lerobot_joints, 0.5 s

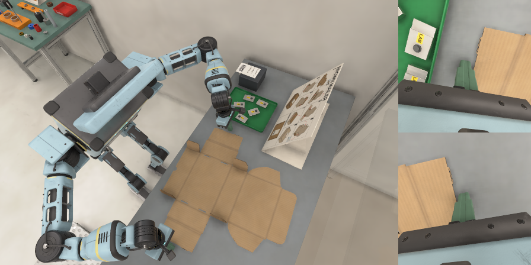R joints 116 50 -78 96 77 -83 38, 607 -277 834, 27 6 -96, 14 -99 -2, 0. L joints 131 63 -98 115 79 -80 62, 523 317 834, 26 4 -97, 14 -99 0, 0. Torso joints 297. Base. Camera 814 -254 1864, -34 39 -86, 82 56 -7
{"right_j1.pos": 115.9, "right_j2.pos": 49.8, "right_j3.pos": -78.4, "right_j4.pos": 96.4, "right_j5.pos": 76.6, "right_j6.pos": -82.7, "right_j7.pos": 37.8, "right_grip.pos": 0, "left_j1.pos": 131.3, "left_j2.pos": 62.8, "left_j3.pos": -98.3, "left_j4.pos": 115.4, "left_j5.pos": 79.0, "left_j6.pos": -79.7, "left_j7.pos": 62.0, "left_grip.pos": 0, "t1.pos": 297.5, "forward.pos": 0.0, "left.pos": 0.0, "turn_left.pos": 0.0}

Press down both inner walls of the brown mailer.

{"right_j1.pos": 115.8, "right_j2.pos": 47.9, "right_j3.pos": -78.4, "right_j4.pos": 95.9, "right_j5.pos": 76.5, "right_j6.pos": -83.2, "right_j7.pos": 38.7, "right_grip.pos": 0, "left_j1.pos": 130.8, "left_j2.pos": 60.3, "left_j3.pos": -97.9, "left_j4.pos": 115.2, "left_j5.pos": 79.0, "left_j6.pos": -80.1, "left_j7.pos": 64.2, "left_grip.pos": 0, "t1.pos": 297.0, "forward.pos": 0.0, "left.pos": 0.0, "turn_left.pos": 0.0}
